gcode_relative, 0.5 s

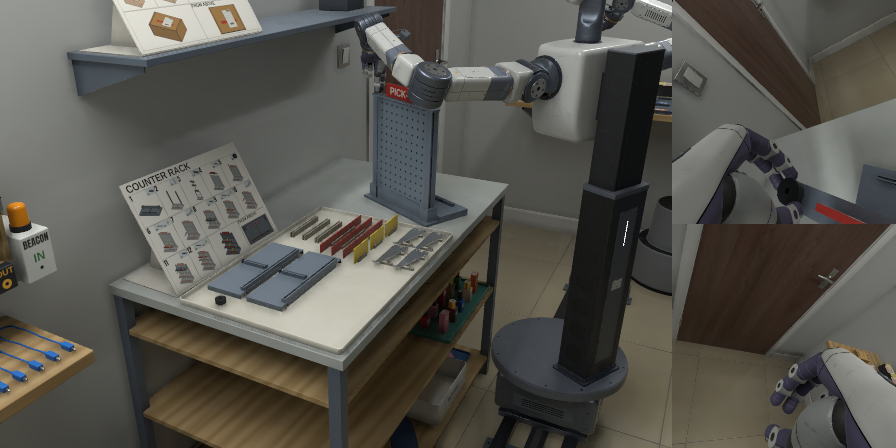R 361 -420 396, 2 3 -100, 100 -4 2, 17, tips 15 31 125, 24 63 125, 6 63 126, -10 40 66, -22 39 59. L 449 463 371, 0 0 -100, -75 67 0, 18, tips 15 -30 124, 24 -64 126, 6 -62 125, -10 -43 56, -22 -42 51. Base. Camera -1198 1650 791, 78 -48 -40, -53 -85 -2

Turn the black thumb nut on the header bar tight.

T1 G91 G1 X0.0 Y0.0 Z0.0 A0.0 B0.0 C0.0 S16.6
T2 G91 G1 X1.4 Y0.2 Z0.4 A0.0 B-0.4 C-15.7 S2.9
